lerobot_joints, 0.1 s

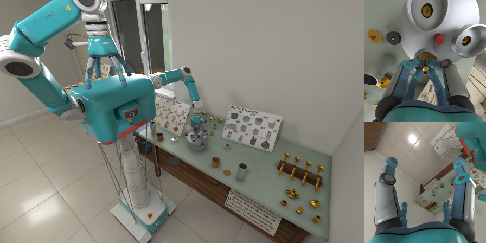R joints 150 56 -106 68 143 -115 -46, 365 -210 787, 0 0 -100, 0 100 0, 126, tips 0 -73 123, 72 0 123, 0 72 123, -72 0 123. L joints 7 90 -47 116 -110 54 -17, 263 490 152, 1 0 -100, 62 -78 0, 11, tips 0 12 123, 12 0 124, 0 -12 123, -13 0 123. Torso joints 600. Base. Camera 873 -485 970, -51 66 -55, 79 61 0
{"right_j1.pos": 149.6, "right_j2.pos": 55.5, "right_j3.pos": -106.5, "right_j4.pos": 68.3, "right_j5.pos": 143.1, "right_j6.pos": -115.3, "right_j7.pos": -46.3, "right_grip.pos": 100, "right_thumb_x.pos": 0.0, "right_thumb_y.pos": -72.6, "right_thumb_z.pos": 123.2, "right_index_x.pos": 72.4, "right_index_y.pos": 0.0, "right_index_z.pos": 123.3, "right_middle_x.pos": 0.0, "right_middle_y.pos": 72.4, "right_middle_z.pos": 123.3, "right_ring_x.pos": -72.4, "right_ring_y.pos": 0.0, "right_ring_z.pos": 123.3, "left_j1.pos": 7.3, "left_j2.pos": 90.3, "left_j3.pos": -47.1, "left_j4.pos": 115.5, "left_j5.pos": -110.1, "left_j6.pos": 53.8, "left_j7.pos": -17.2, "left_grip.pos": 9, "left_thumb_x.pos": 0.0, "left_thumb_y.pos": 12.5, "left_thumb_z.pos": 122.8, "left_index_x.pos": 11.5, "left_index_y.pos": 0.0, "left_index_z.pos": 123.6, "left_middle_x.pos": 0.0, "left_middle_y.pos": -11.6, "left_middle_z.pos": 123.0, "left_ring_x.pos": -12.6, "left_ring_y.pos": 0.0, "left_ring_z.pos": 123.3, "t1.pos": 600.3, "forward.pos": 0.0, "left.pos": 0.0, "turn_left.pos": 0.0}

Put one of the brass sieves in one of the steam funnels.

{"right_j1.pos": 149.6, "right_j2.pos": 55.5, "right_j3.pos": -106.5, "right_j4.pos": 68.3, "right_j5.pos": 143.1, "right_j6.pos": -115.3, "right_j7.pos": -46.3, "right_grip.pos": 100, "right_thumb_x.pos": 0.0, "right_thumb_y.pos": -72.5, "right_thumb_z.pos": 123.2, "right_index_x.pos": 72.3, "right_index_y.pos": 0.0, "right_index_z.pos": 123.3, "right_middle_x.pos": 0.0, "right_middle_y.pos": 72.3, "right_middle_z.pos": 123.3, "right_ring_x.pos": -72.3, "right_ring_y.pos": 0.0, "right_ring_z.pos": 123.3, "left_j1.pos": 7.2, "left_j2.pos": 90.2, "left_j3.pos": -47.2, "left_j4.pos": 115.5, "left_j5.pos": -110.2, "left_j6.pos": 53.8, "left_j7.pos": -17.2, "left_grip.pos": 16, "left_thumb_x.pos": 0.0, "left_thumb_y.pos": 20.5, "left_thumb_z.pos": 122.9, "left_index_x.pos": 19.5, "left_index_y.pos": 0.0, "left_index_z.pos": 123.6, "left_middle_x.pos": 0.0, "left_middle_y.pos": -19.1, "left_middle_z.pos": 123.0, "left_ring_x.pos": -20.1, "left_ring_y.pos": 0.0, "left_ring_z.pos": 123.3, "t1.pos": 600.2, "forward.pos": 0.0, "left.pos": 0.0, "turn_left.pos": 0.0}
